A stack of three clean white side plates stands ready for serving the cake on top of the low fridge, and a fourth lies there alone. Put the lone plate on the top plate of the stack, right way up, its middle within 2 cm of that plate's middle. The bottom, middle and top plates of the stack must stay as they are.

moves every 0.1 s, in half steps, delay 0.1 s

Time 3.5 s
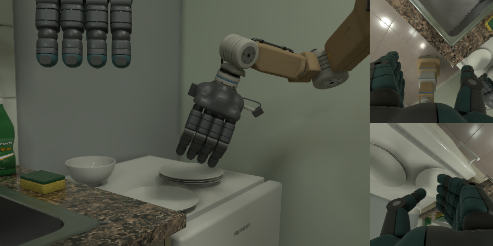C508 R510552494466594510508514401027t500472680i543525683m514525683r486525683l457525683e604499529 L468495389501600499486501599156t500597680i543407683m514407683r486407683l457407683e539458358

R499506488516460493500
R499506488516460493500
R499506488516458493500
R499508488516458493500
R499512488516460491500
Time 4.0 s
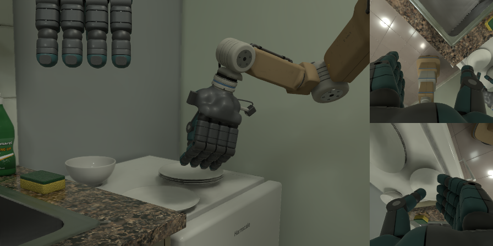C508 R509554491468594511544525414027t500472680i543525683m514525683r486525683l457525683e602508523 L468495389501600499486501599156t500597680i543407683m514407683r486407683l457407683e539458358

R499514486514460489500
R497516486512458490500
R499520484512458490500
R501526484511460488500
R501534482507462486500
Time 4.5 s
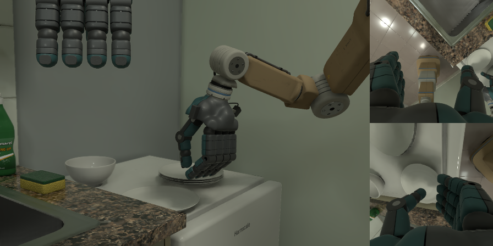C508 R509561488474596511576527441027t500472680i543525683m514525683r486525683l457525683e599518513 L468495389501600499486501599156t500597680i543407683m514407683r486407683l457407683e539458358

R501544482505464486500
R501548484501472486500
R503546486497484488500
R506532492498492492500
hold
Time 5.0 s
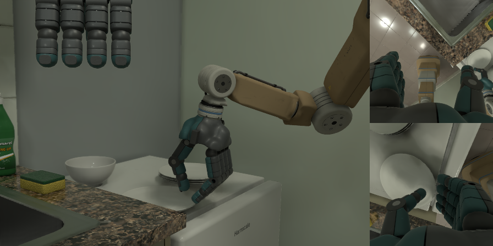C508 R509574484484599507590517460027t500472680i543525683m514525683r486525683l457525683e597525503 L468495389501600499486501599156t500597680i543407683m514407683r486407683l457407683e539458358

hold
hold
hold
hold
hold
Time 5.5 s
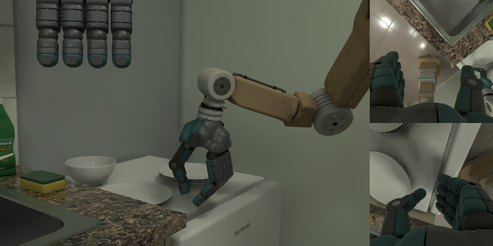C508 R509574484484599507590517460027t500472680i543525683m514525683r486525683l457525683e597525503 L468495389501600499486501599156t500597680i543407683m514407683r486407683l457407683e539458358

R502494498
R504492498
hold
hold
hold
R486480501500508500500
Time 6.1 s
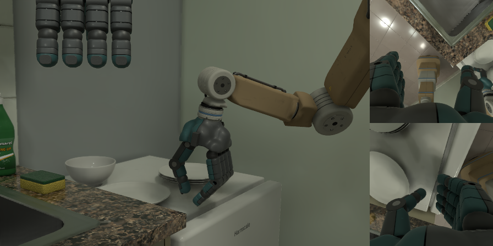C508 R509573484484599507590517460027t500472680i543525683m514525683r486525683l457525683e597525504 L468495389501600499486501599156t500597680i543407683m514407683r486407683l457407683e539458358

R466464503500516500500
R442460504502522500500
R426468505502526500500
R422494505500526502500
R432520507500526502500
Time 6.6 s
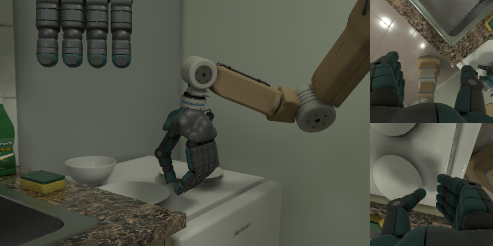C508 R492567486486599510580517442027t500472680i543525684m514525684r486525684l457525684e580522499 L467495389501600499486501599156t500597680i543407683m514407683r486407683l457407683e539458358

R456532504502522502500
R476530501502514502500
R494520498502508502500
hold
R504498498500500502500
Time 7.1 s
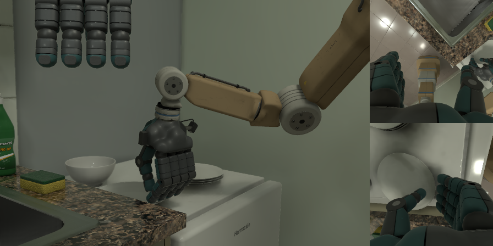C508 R485574487487598512572518433027t500472680i543525684m514525684r486525684l457525684e574524493 L468495389501600500486501599156t500597680i543407683m514407683r486407683l457407683e540458358

hold
hold
R502500500
R502504498
R502506496
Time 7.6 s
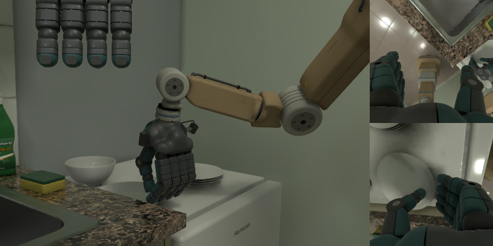C508 R485575487487598512572518433027t500472680i543525684m514525684r486525684l457525684e574524493 L468495389501600499486501599156t500597680i543407683m514407683r486407683l457407683e540458358

R502504498
R502504498
R502506498
R502506498
R504506500
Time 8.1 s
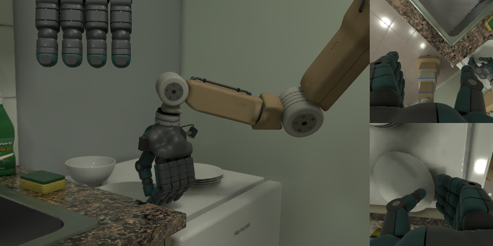C508 R485578487487598512572518433027t500472680i543525684m514525684r486525684l457525684e575525492 L468495389501600499486501599156t500597680i543407683m514407683r486407683l457407683e540458358

R504506500
R502506498
R502504498
R502504498
R504506498
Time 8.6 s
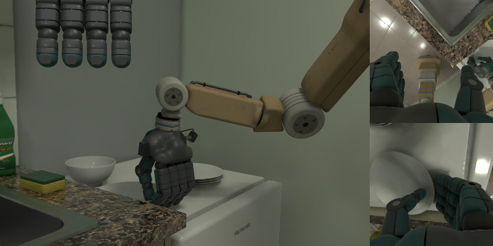C508 R485581487487598512572518433027t500472680i543525684m514525684r486525684l457525684e575525491 L468495389501600499486501599156t500597680i543407683m514407683r486407683l457407683e540458358

R504506498
R504496498
hold
hold
hold
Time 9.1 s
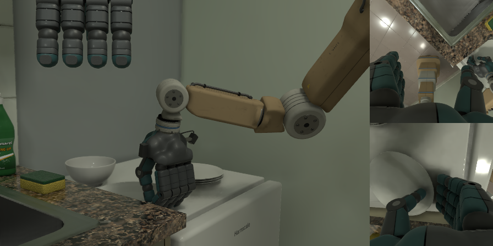C508 R485581487487598512572518433027t500472680i543525683m514525683r486525683l457525683e575526491 L468495389501600499486501599156t500597680i543407683m514407683r486407683l457407683e540458358

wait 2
Rt500501500i500499500m500499500r500499500l500499500
R502498500500498500500t500505500i500495500m500495500r500495500l500495500
hold
Rt500505500i500495500m500495500r500495500l500495500
Rt500505500i500495500m500495500r500495500l500495500
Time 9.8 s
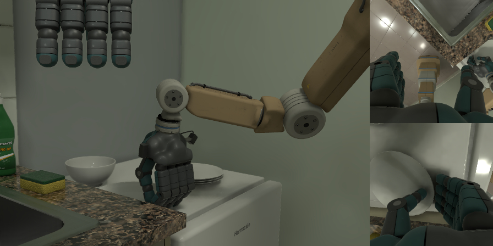C508 R485581487487598512573517434020t500475680i543521683m514521683r486521683l457521683e575526491 L468495389501600499486501599156t500597680i543407683m514407683r486407683l457407683e540458358

R504498498t500505500i500495500m500495500r500495500l500495500
R504498498t500505500i500495500m500495500r500495500l500495500
R504498498t500505500i500495500m500495500r500495500l500495500
Rt500505500i500495500m500501500r500501500l500495500
Rt500506500i500495500m500501500r500501500l500495500
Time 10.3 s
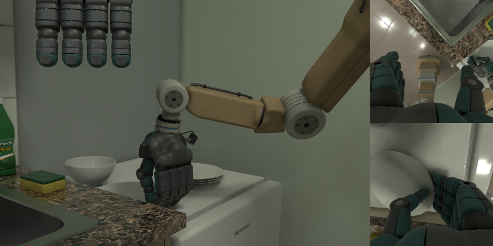C508 R485581487487598512573518434010t500479681i543515684m514515684r486515684l457515684e576526491 L468495389501600499486501599156t500597680i543407683m514407683r486407683l457407683e540458358

R502500500t500507500i500494500l500494500
Rt500507499
Rt500508499i500493499l500493499
Rt500509498
Ri500492499
hold
Rl500492499
hold
Ri500495499l500495499
Rt500512495i500494497m500494497r500494497l500494497
Rt500520491i500490496m500490496r500490496l500490496
Rt500526487i500487495m500487495r500487495l500487495
hold
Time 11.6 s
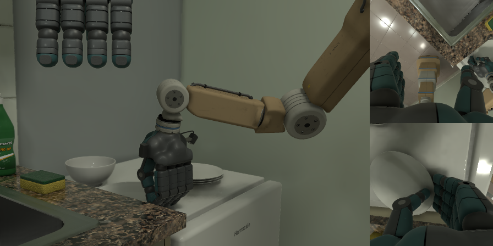C508 R484581487486598512573519434003t500486680i543514684m514514684r486514684l457514684e576526491 L468495389501600499486501599156t500597680i543407683m514407683r486407683l457407683e539457358

hold
R504496498500502498500
R504492500500502500500
R502482500504502504500
R502472500508502508500
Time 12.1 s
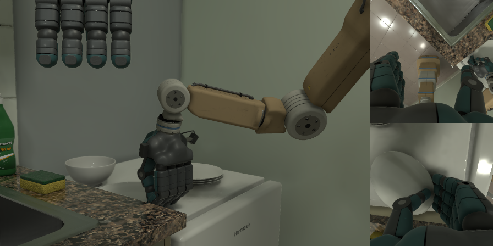C508 R484580487484598515571522434001t500486680i543513684m514513684r486513684l457513684e577526490 L468495389501600499486501599156t500597680i543407683m514407683r486407683l457407683e540458358

R502464500510500512500
R500458502515500513500
R496450502517500517500
R494442504519500519500
R492432506519500519500
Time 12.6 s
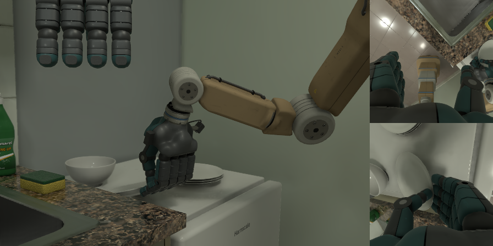C508 R483566489468590530566544439000t500490679i543510683m514511683r486511683l457510683e581529489 L468495389501600499486501599156t500597680i543407683m514407683r486407683l457407683e540458358

R488424508517500519500
R486422511515500515500
R487422513510500510500
R489426512506500506500
R490434508
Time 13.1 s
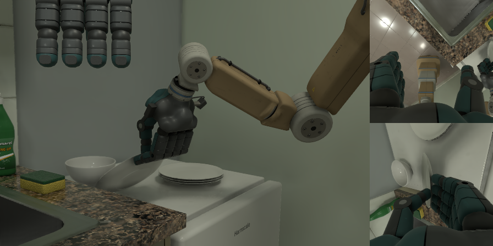C508 R479547492459583538561556444000t500488680i543510683m514511683r486511683l457510683e578526492 L468495389501600499486501599156t500597680i543407683m514407683r486407683l457407683e540458358

R494446506
R498456502
R502472500
hold
hold
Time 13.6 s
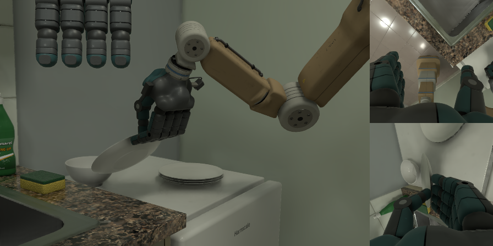C508 R478540493459583538561556444000t500488680i543511683m514511683r486511683l457510683e574522496 L468495389501600500486501599156t500597680i543407683m514407683r486407683l457407683e540458358

hold
hold
R510484504504504504500
R518472509504508506500
R529466519504510506500
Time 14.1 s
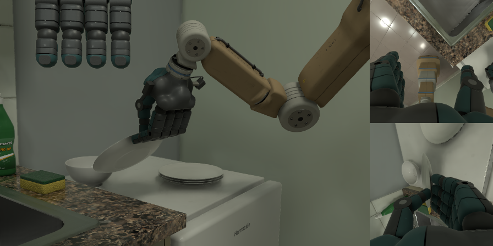C508 R480537495459582541558558442000t500488680i543511683m514511683r486511683l457510683e574521497 L468495389501600500486501599156t500597680i543407683m514407683r486407683l457407683e540458358

R537466528502510502500
R546470538502514502500
R554474546502516502500
R560480554500518500500
R566484557500520500500
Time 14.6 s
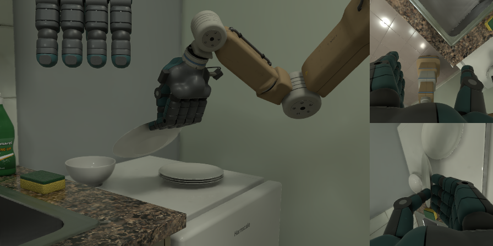C508 R494532508465582546548558434000t500488680i543511683m514511683r486511683l457510683e582512513 L468495389501600499486501599156t500597680i543407683m514407683r486407683l457407683e539458358

R569490561502520500500
R569494559502520500500
R564500555502518502500
R558504550502516502500
R550506544500514500500
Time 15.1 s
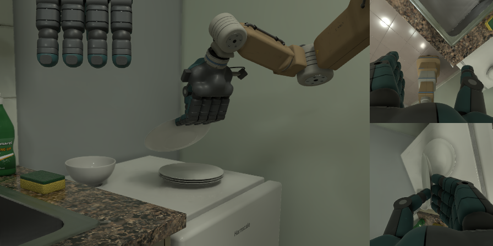C508 R510533522472581551537558428000t500488680i543511683m514511683r486511683l457510683e597490532 L468495389501600499486501599156t500597680i543407683m514407683r486407683l457407683e539458358

R544506536500512500500
R533506527502510500500
R525504519502508500500
R516498509
R508494502
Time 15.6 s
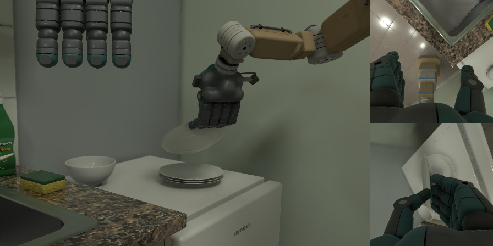C508 R517536529477582553531558425000t500488680i543511683m514511683r486511683l457510683e603478537 L468495389501600499486501599156t500597680i543407683m514407683r486407683l457407683e539458358

hold
hold
R506508498500500500500
R506524496500500498500m500493497r500493497
R508534494498500498500
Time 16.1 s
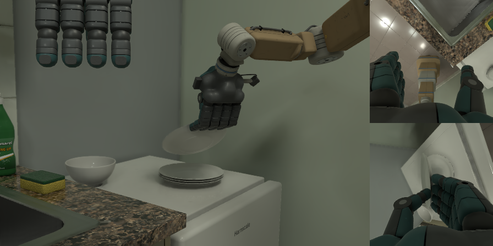C508 R517540528478582552532557424000t500488680i543511683m514511683r486511683l457511683e604483536 L468495389501600499486501599156t500597680i543407683m514407683r486407683l457407683e539458358

R508538492498500500500
R508540490498500500500
R507540488498500498500
R507540488498500500500
R507540486498500500500
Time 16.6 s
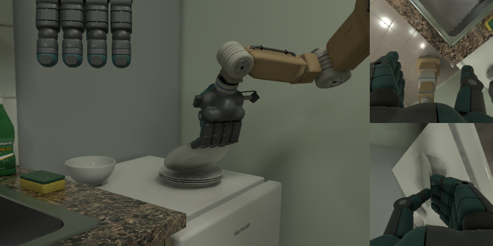C508 R518552526479585549533553422000t500489679i543510683m514511683r486511683l457510683e607499529 L468495389501600499486501599156t500597680i543407683m514407683r486407683l457407683e539458358

R509542486498498498500
R509544486496498498500
R508544490496500500500
R506540496496500500500
R502534500
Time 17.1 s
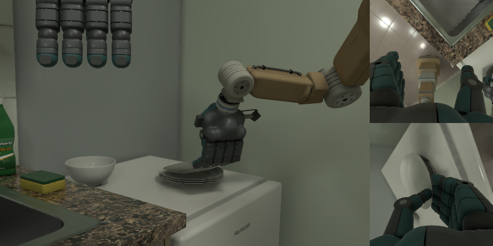C508 R520565524480587546534550420000t500490679i543511683m514511683r486511683l457510683e611510521 L468495389501600499486501599156t500597680i543407683m514407683r486407683l457407683e539458358

R500530506498500500500
R498522508498500498500
R498516508498500498500
R498514508498500500500
R500510506498500500500
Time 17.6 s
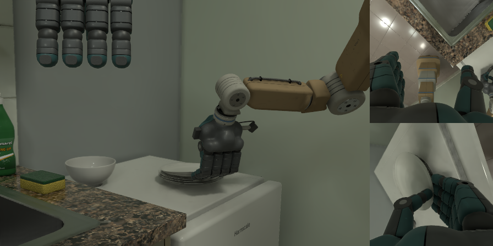C508 R519573526481587545535548420000t500490678i543511683m514511683r486511683l457511683e611513519 L468495389501600499486501599156t500597680i543407683m514407683r486407683l457407683e539458358

R502504504
R502496500498500500500t500517491m500491496r500491496
hold
hold
R502496498
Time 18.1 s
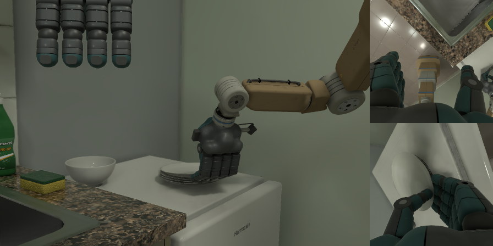C508 R518574527481588544535548419000t500490678i543511683m514511683r486511683l457511683e611513519 L468495389501600499486501599156t500597680i543407683m514407683r486407683l457407683e539458358

R502496498498500500500
Rt500509496i500496498m500496498r500496498l500496498
Rt500501500i500499500m500499500r500499500l500499500
Rt500499500i500501500m500501500r500501500l500501500
Rt500498500i500501500m500501500r500501500l500501500
Rt500498499i500502499m500502499r500502499l500502499
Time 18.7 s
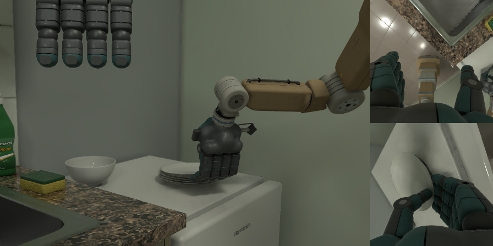C508 R518574527481588543535547419000t500488679i543514684m514514684r486514684l457514684e611513519 L468495389501600499486501599156t500597680i543407683m514407683r486407683l457407683e539458358

Rt500497499i500502499m500502499r500502499l500502499
Rt500488501i500508500m500509500r500509500l500508500
Rt500484501i500511500m500511499r500511499l500511500
Rt500486502m500514500r500514500
Rm500507500r500507500
Rm500502500r500502500
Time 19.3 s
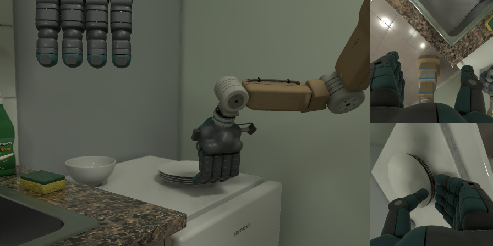C508 R518574527481588543535547419027t500474680i543526683m514526683r486526683l457526683e611513519 L468495389501600499486501599156t500597680i543407683m514407683r486407683l457407683e539458358

hold
Rt500498500
R504496496
hold
R504496496
hold
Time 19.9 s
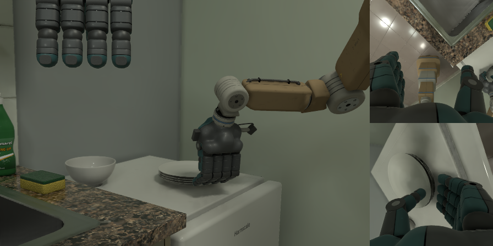C508 R519574526481588543535547419029t500471680i543526683m514526683r486526683l457526683e611513519 L468495389501600499486501599156t500597680i543407683m514407683r486407683l457407683e539458358

hold
hold
R506488494502500500500t500493500i500506500m500506500r500506500l500506500
R509478486504500502500t500488500i500512500m500512500r500512500l500512500
R509466482504500502500t500483500i500516500m500516500r500516500l500516500
R509456480506500502500t500481500i500518500m500518500r500518500l500518500
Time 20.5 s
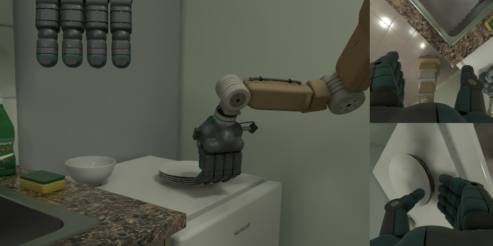C508 R520570524481587545534549420049t500463680i543537683m514537683r486537683l457537683e612513519 L468495389501600499486501599156t500597680i543407683m514407683r486407683l457407683e539458358

R509442478508500504500t500483500i500515500m500515500r500515500l500515500
R511434478508500504500
R509434482508502502500
R507438486508502502500
R506448490506500502500
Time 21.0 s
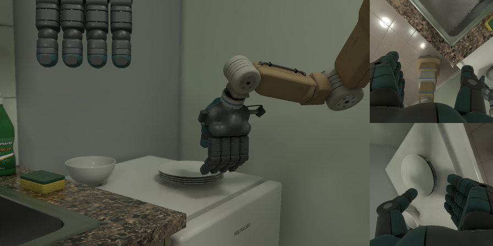C508 R522554519478583551533555423079t500447680i543551683m514551683r486551683l457551683e609510522 L468495389501600499486501599156t500597680i543407683m514407683r486407683l457407683e539457358

R506460494506500502500
R504476496
hold
hold
hold
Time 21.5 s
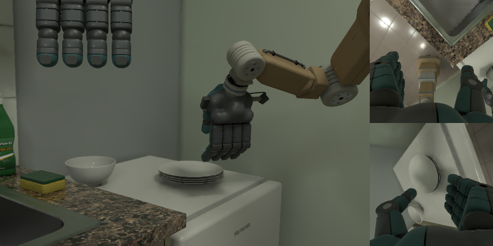C508 R522549518478582553532557425079t500446680i543551683m514551683r486551683l457551683e608508523 L468495389501600499486501599156t500597680i543407683m514407683r486407683l457407683e539457358

hold
hold
hold
hold
hold
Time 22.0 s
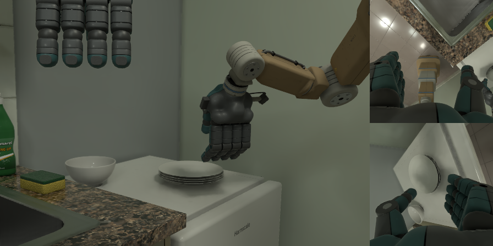C508 R522549518478582553532557425080t500446680i543551683m514551683r486551683l457551683e608508523 L468495389501600499486501599156t500597680i543407683m514407683r486407683l457407683e539458358

hold
hold
hold
hold
hold
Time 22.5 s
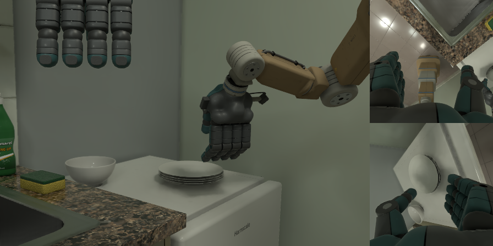C508 R522549518478582553532557425080t500446680i543551683m514551683r486551683l457551683e608508523 L468495389501600499486501599156t500597680i543407683m514407683r486407683l457407683e539458358

done
